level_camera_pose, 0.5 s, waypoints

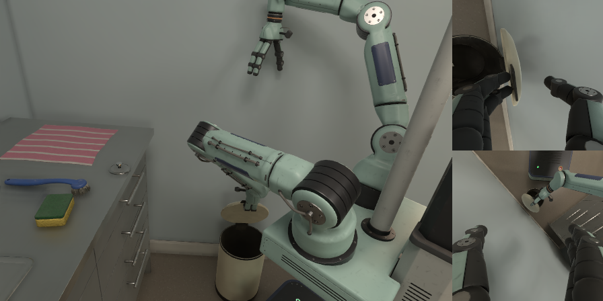R 192 236 1240, 0 100 0, -71 0 -71, 152, tips 0 -92 177, 15 90 178, -15 90 178. L 181 836 1163, -3 71 70, -3 -70 71, 64, tips 0 44 177, 15 -43 178, -15 -43 178. Camera 1442, 4 46 89, 100 -9 0
R548559560500600500429500429152t500500500i500500500m500500500 L545709541497571570497430571064t500500500i500500500m500500500

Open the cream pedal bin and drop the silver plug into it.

L545702566497574567497433574063i500499500m500501500
